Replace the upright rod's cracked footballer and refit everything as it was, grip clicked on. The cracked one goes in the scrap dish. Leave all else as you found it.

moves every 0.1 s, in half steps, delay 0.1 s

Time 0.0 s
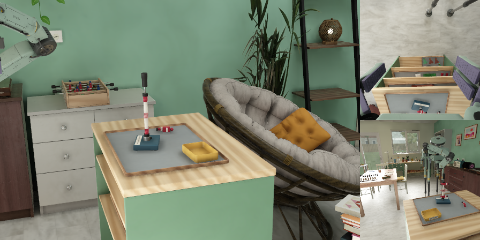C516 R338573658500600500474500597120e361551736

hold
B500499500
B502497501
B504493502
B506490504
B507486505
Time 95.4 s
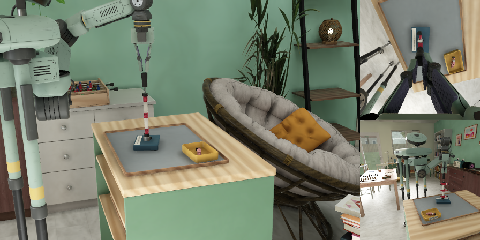C516 R467573695500600500600500498013e385543716

hold
R500500500
hold
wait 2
R500512500
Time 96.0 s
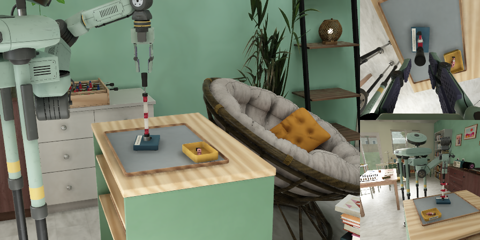C516 R467573695500600500600500498034e385543716

R500526500
R500538500
R500544502
R500538502
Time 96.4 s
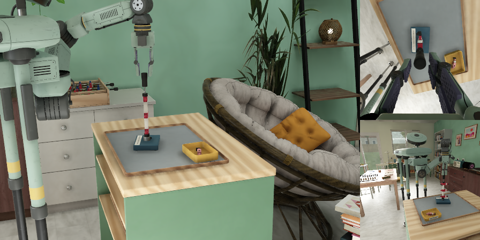C516 R467577695500600500600500498034e385545717

R500526500
R500512500
hold
R500500500
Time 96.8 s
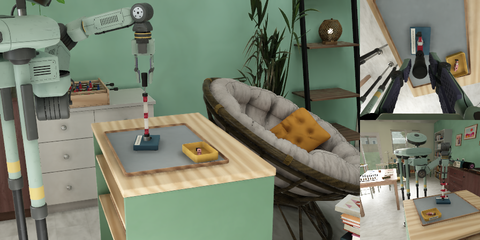C516 R467583695500600500600500498034e384547718

R500500500500500498466
hold
R500500500500500500500
hold
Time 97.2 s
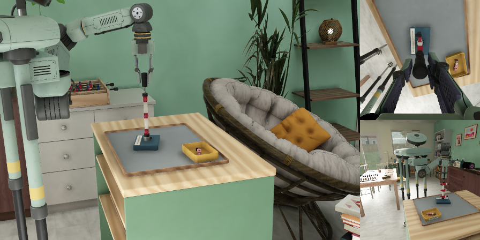C516 R467583695500600500600500498026e383547719

hold
hold
hold
hold
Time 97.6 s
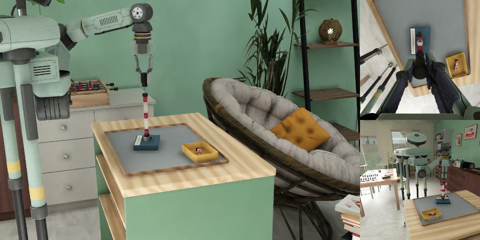C516 R467584695500600500600500498021e383547718

hold
hold
R500498500
R500496500
hold
hold
R500500500
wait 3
R500500500500500500536
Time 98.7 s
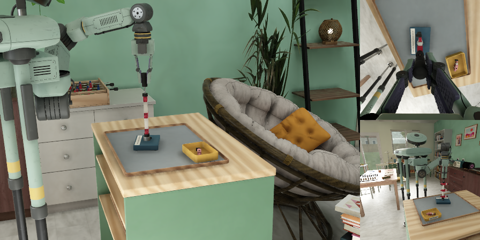C516 R467584695500600500600500498020e383547718

hold
hold
hold
hold
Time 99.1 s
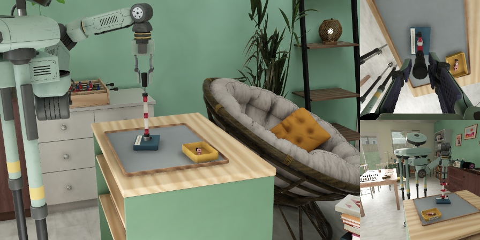C516 R467583695500600500600500498037e383547718

hold
hold
hold
R500492500
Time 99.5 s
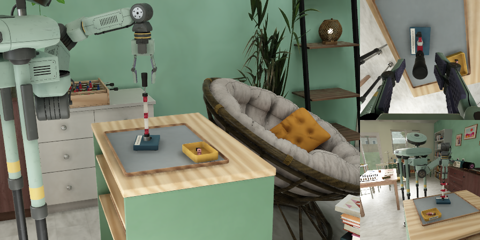C516 R467584695500600500600500498057e383547718

R500472500
R500454500e512490494
R500444500e524502504
R494446504e518504504
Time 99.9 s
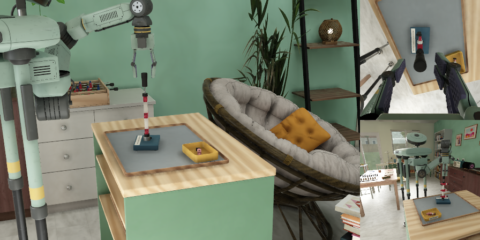C516 R467576695500600500600500498057e384546718

R482464518e496504502
R464480534e470508502
R447492553e444506497
R443498557
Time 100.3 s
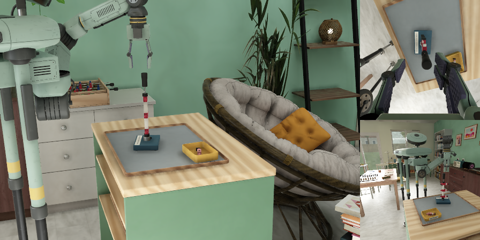C516 R462570700500600500600500498057e384547718

R452500546
R470500532
R486500516
hold
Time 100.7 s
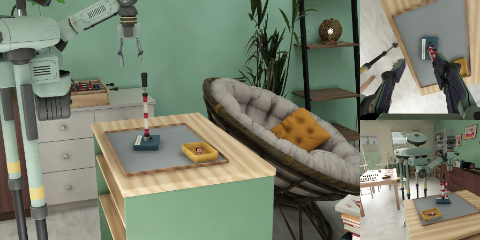C516 R453569709500600499600500498057e374550718

hold
hold
hold
hold
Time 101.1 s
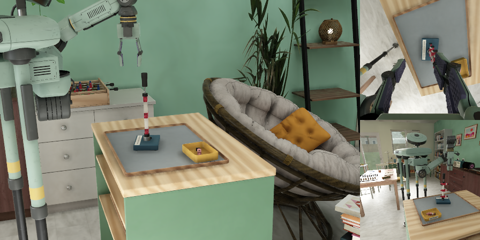C516 R453569709500600500600500498057e373550718

hold
hold
hold
hold
